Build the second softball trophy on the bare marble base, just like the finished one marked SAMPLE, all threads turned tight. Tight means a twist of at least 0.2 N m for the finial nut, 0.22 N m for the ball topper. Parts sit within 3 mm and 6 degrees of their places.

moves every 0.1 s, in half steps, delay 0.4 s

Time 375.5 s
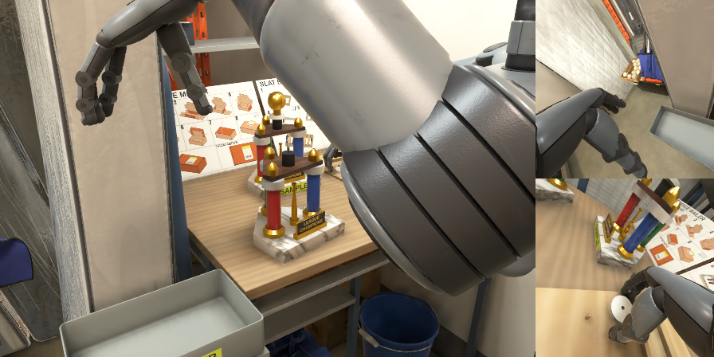C522 R558620567498600501401498511061t516508624i527585624m506585624r487540566e639535510 L466524370500600500600500501096t517513622i529394623m506393625r482393621e523520300

Rt500505500m500495500
Rt500504500i500495500m500495500
Rt500504500i500495500m500495500
Rt500504500i500495500m500495500
Rt500504500i500496500m500496500
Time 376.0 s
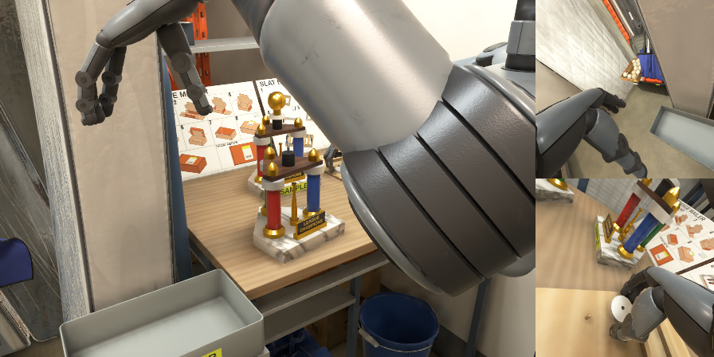C522 R558620567498600501401498511053t516511624i527580624m506581624r487540566e640535510 L466524370500600500600500501096t517513622i529394623m506393625r482393621e523520300

Rt500499500i500501500m500496500
Rm500499500
Rt501506500i500498500m500499500
Rt501514498i500494499m500496499r500500497
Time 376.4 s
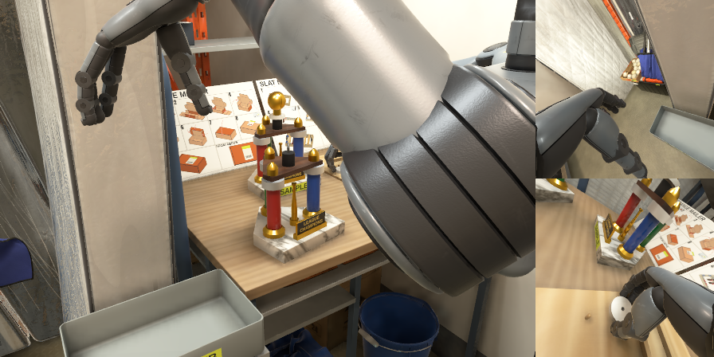C522 R558620567498600501401498511044t516515624i526575624m506575624r487540566e640535510 L466524370500600500600500501096t517513622i529394623m506393625r482393621e523520300

Rt501518497i499492499m500494498
R496492496m500493498r500500497
R491476484i499491499m500491498r500500497
R479458462i499490499r500500497
R464448435r500500497e514452492
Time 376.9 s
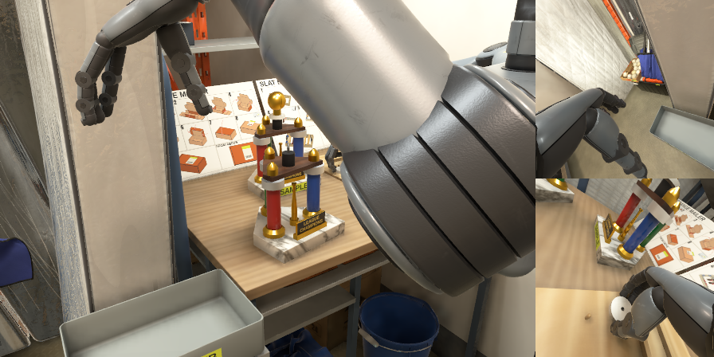C522 R558620567498600501401498511043t517515624i526575624m506574625r487540566e640535510 L466524370500600500600500501096t517513622i529394623m506393625r482393621e523520300

R451442415t501516498r500500497e510446491
R447440410e507452490
R447440407i499492499r500501498e505458490
R447440407e500462492
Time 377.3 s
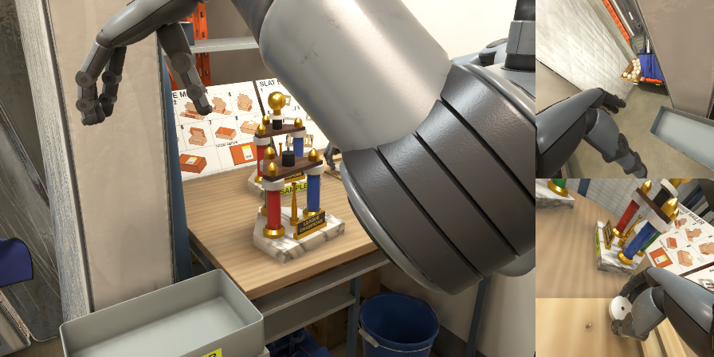C522 R557617565498600501401498511041t517517623i526575625m506574624r487540562e641531509 L466524370500600500600500501096t517513622i529394623m506393625r482393621e523520300

R446440406e495470494
R446440406t501517497r500501499e487472495
R447442407e483474496
R446440409e477476499
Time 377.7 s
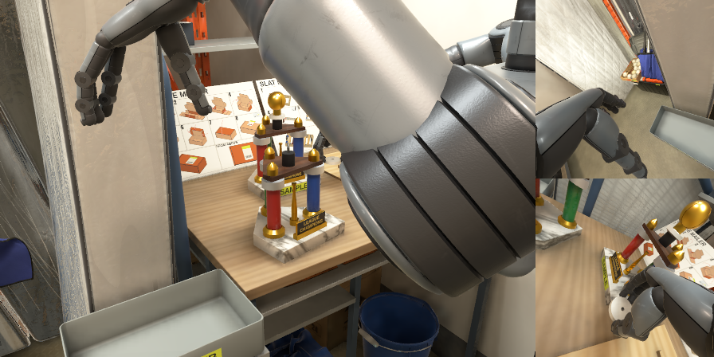C522 R544602545498600502401498511041t516517624i526574625m506573625r487540559e643520507 L466524370500600500600500501096t517513622i529394623m506393625r482393621e523520300

R446440409i499492498r500501499e469474499
R447440407
R447442407
R444440407
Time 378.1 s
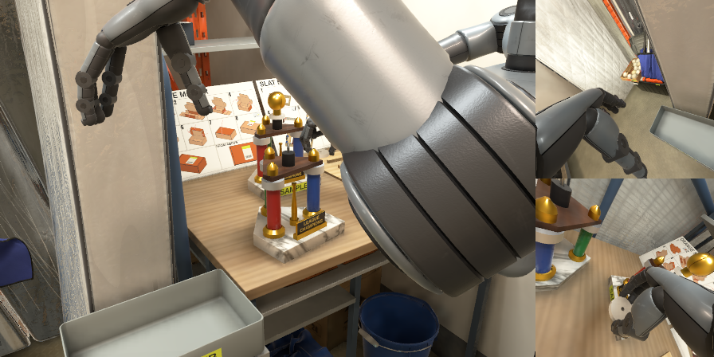C522 R533589524498600502401498511040t516517624i526574625m506573625r487542557e641514506 L466524370500600500600500501096t517513622i529394623m506393625r482393621e523520300

R447442410
R450444413e444466489
R458452425e450468487
R467462443e462478489
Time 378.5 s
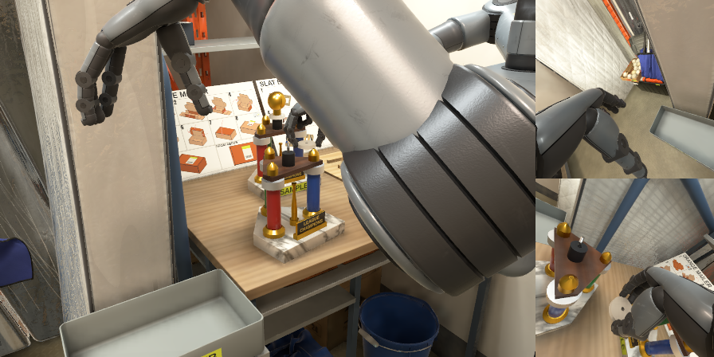C522 R521576504498600501401498511040t516517624i526574625m506573625r486543557e634508506 L466524370500600500600500501096t517513622i529394623m506393625r482393621e523520300

R480478467e476488492
R493490487
hold
R501500501
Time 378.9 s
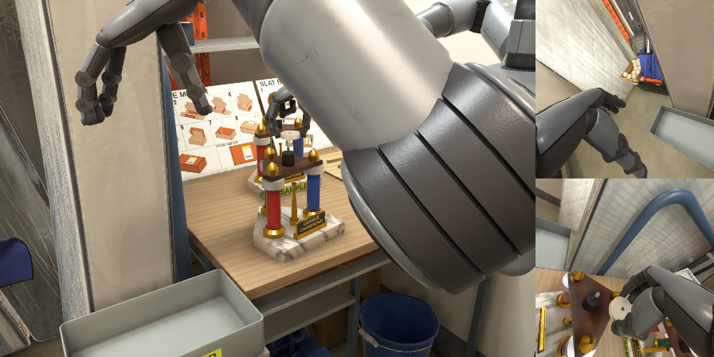C522 R510565487498600501401498511040t516517624i526574625m506573625r486543557e622502504 L466524370500600500600500501096t517513622i529394623m506393625r482393621e523520300

hold
R502502493
R507504478
R510506469
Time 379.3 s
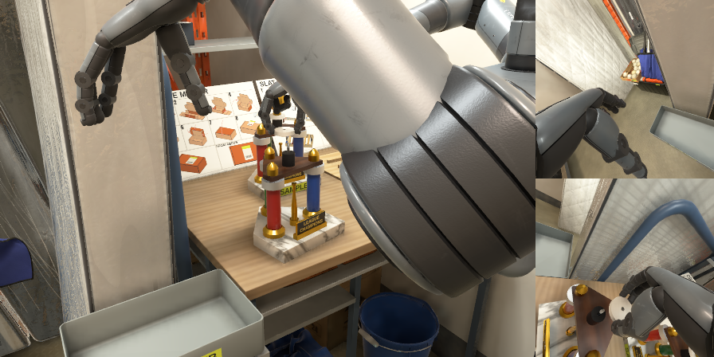C522 R507561481498600501401498511040t516517624i526574625m506573625r486543557e619500502 L466524370500600500600500501096t517513622i529394623m506393625r482393621e523520300

R511506471
R508508479
R503510492
R500512497
